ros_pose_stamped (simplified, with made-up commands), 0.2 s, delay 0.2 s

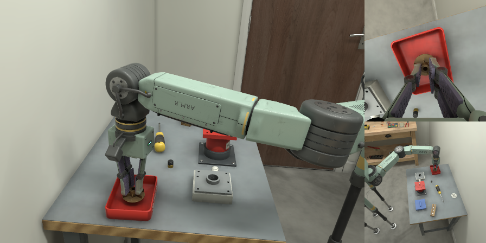R 849 60 46, 0 0 -100, 91 -41 0, 15. Base. Camera 804 616 473, -10 -90 -43, -99 9 4
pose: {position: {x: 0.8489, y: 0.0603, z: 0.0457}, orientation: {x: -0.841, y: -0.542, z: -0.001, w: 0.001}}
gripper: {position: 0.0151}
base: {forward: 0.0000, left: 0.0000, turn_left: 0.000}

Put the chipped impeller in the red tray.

pose: {position: {x: 0.8490, y: 0.0604, z: 0.0340}, orientation: {x: -0.841, y: -0.542, z: -0.001, w: 0.000}}
gripper: {position: 0.0003}
base: {forward: -0.0001, left: 0.0001, turn_left: 0.000}
